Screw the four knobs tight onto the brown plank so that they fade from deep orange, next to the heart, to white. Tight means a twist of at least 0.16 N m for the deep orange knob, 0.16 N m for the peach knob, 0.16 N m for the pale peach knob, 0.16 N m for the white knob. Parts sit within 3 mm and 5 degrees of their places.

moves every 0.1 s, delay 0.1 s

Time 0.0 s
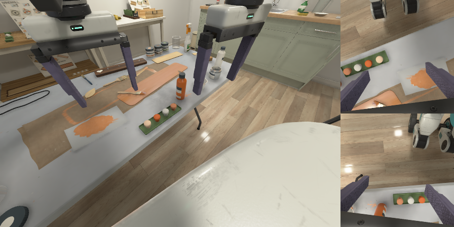C549 R534550322500600500414500449128e604491296 L459552312500600500414500449128e415497252

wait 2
R501500500500502500500
R503499501500504501500
R505499502500506501500
R507498502500508501500
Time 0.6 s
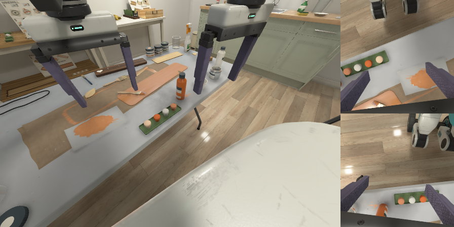C549 R535550322499600500412499453128e605492296 L459552312500600500414500449128e415497252

R509498503500510502500e508504493
R511498503500513502500e510505491
R512499503500515502500e511507492
R513499503499517503500e513509492
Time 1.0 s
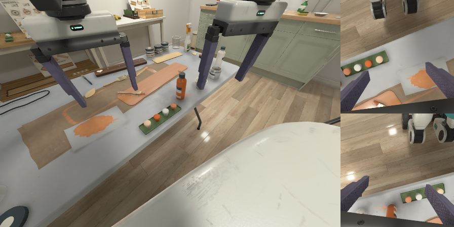C549 R539549323496600500405496469128e608494293 L459552312500600500414500449128e415497252

R513499502499518504500e514511491
R513500502498519504500e514513491
R513501501497521504500e513515492
R513502501496522504500e513517493
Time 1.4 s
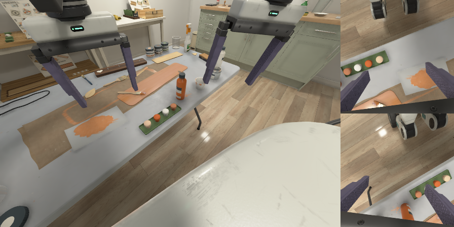C549 R545549324490599499401490497128e615499289 L459552312500600500414500449128e415497252

R512504500496522505500e512519494
R510505500495522505500
R508505499494522505500
R505506498493522505500e509523499
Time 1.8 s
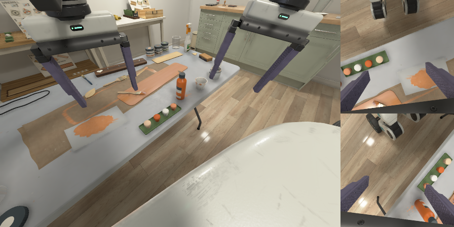C549 R549550324481598497407483531128e620508287 L459552312500600500414500449128e415497252

R502507498492522505500e507524502
R500508498491521504500e504525506
R498508497491520503500e501523508
R495507497491519502500e499523511
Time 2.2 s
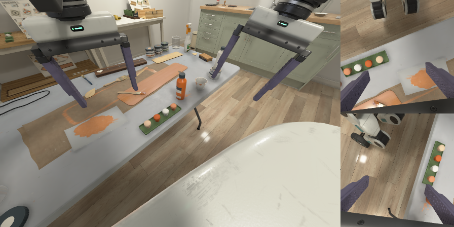C549 R550554323472596493423482562128e624519287 L459552312500600500414500449128e415497252

R492506497490518502500e497521513
R490506497490517501500e495519515
R488505497491516500500e493517518
R487504497491515498500e491515518
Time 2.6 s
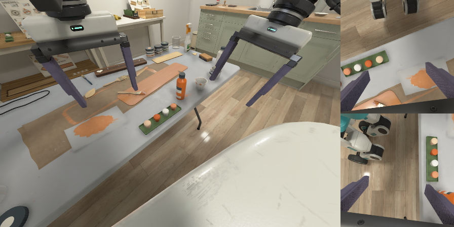C549 R546556322467594487443492582128e623528292 L459552312500600500414500449128e415497252

R487503497492514497500
R487502498493514496500e488509519
R487500498494513495500e487503519 Le500499499
R487498498495513494500e486499517
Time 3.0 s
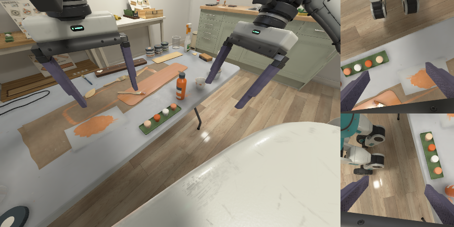C549 R540558321469594483462504592128e618534300 L459552312500600500414500449128e415497252

R487496498496515492500e484495518
R489497498498514492500e486492516 Le501499500
R492497499499512492500e488491512
R494496500500512492500e487489512
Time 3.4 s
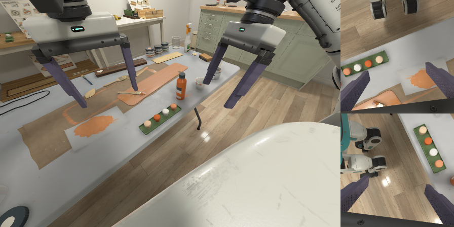C549 R536556320476596484483512598128e612532308 L459552312500600500414500449128e416497252

R495495500501512492500e488487510
R496495500501512492500e488486509
R497495501502512493500e489486507
R498495502503511493500e492486505
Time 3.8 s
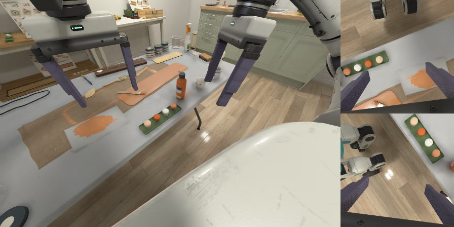C549 R533554320486598489502512599128e607526312 L459552312500600500414500449128e416497252

R500494502503510494500e493486503
R500495502503510494500e494486502
R500495502503509495500e495487501
R501496501503508496500e495490501
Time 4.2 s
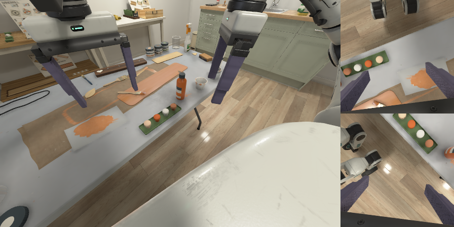C549 R533552321495600495519506598128e603520314 L459552312500600500414500449128e416497252

R502496501503507496500e496491500
R501497501503505497500
R500497501502504498500
hold
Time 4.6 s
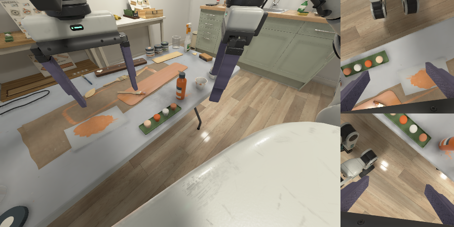C549 R534550321499600500528501596128e602516314 L459552312500600500414500449128e416497252

hold
R500500500500500500500 L499500498500500500460
L494501489499499499460
R500500500 L487503478497497498460
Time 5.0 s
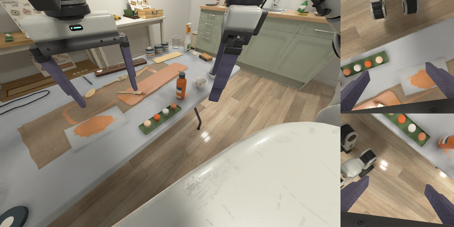C549 R534550321500600500530500595128e601515314 L458552311500600500414500449128e415496252

R500500500 L479505465496496497500
L473506455494495497500
L470506448493495496460
L469506446493494495460
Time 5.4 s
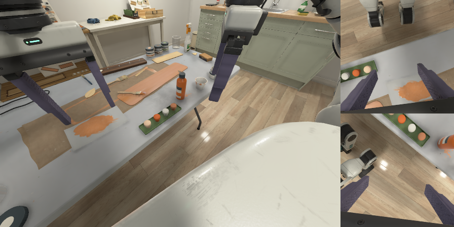C549 R534550322500600500530500595128e601515314 L448554295504600494417500444081e402498242

L469506446493494495469e464511456
L469506446492494495500e469511454
L469506445492494495500e473514452
L469506446493494495500e476518449
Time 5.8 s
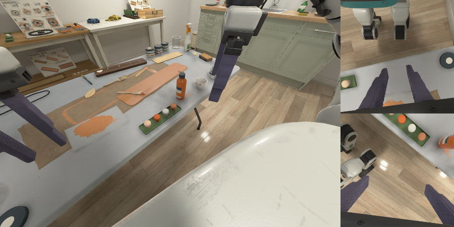C549 R534550322500600500530500595128e601515314 L435557272513598486423501436043e386503223

L470506448493495495500e481519450
L472505452494495496500
L479504463495496497500
L485502474496498498500
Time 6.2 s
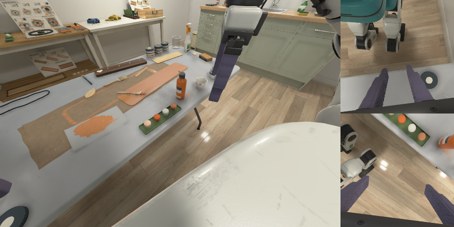C549 R534550322500600500530500595128e601515314 L422560251521596480429501430043e377511200

L492501487497499499500
hold
hold
hold
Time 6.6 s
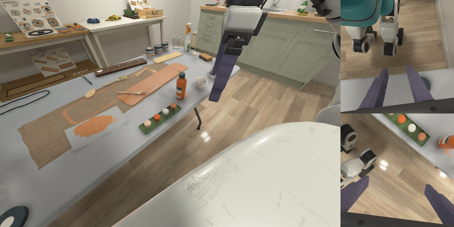C549 R534550322500600500530500595128e601515314 L420560246523595477430500429043e376515194

B500500499
B503500491
B509500476
B515499459
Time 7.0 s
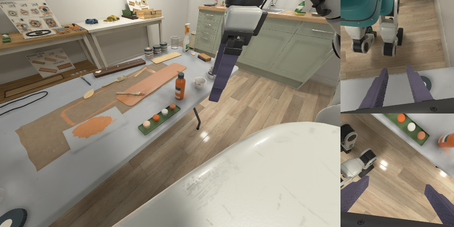C549 R534550322500600500530500595128e600515315 L420560246523595477430500429043e376515193

R501501501 B520499445
B523499437
L500500501 B525499434
R500500500 B524499436
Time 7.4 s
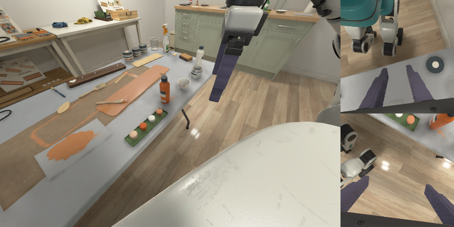C549 R534550322500600500530500595128e600516316 L420560246523595477430500429043e377515190

B521499443
B516499454
B510499469
L500500499 B505500486
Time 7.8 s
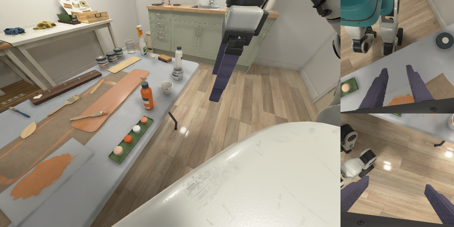C549 R534550321500600500530500595128e601516315 L420560246523594477430500429043e376514192

R499499499 L500500498 B502500493
B503500486
B506500472
R501501501 B510500459
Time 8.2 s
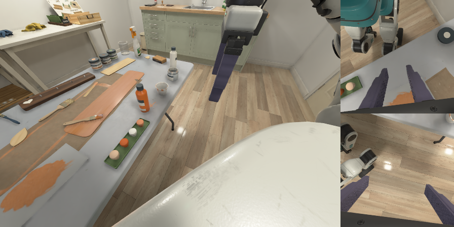C549 R534550321500600500530500596128e600515315 L420560246523595477430500429043e376515192

L500500501 B513499448
B515499440
L501500501 B516499433
R501500500 B517499428
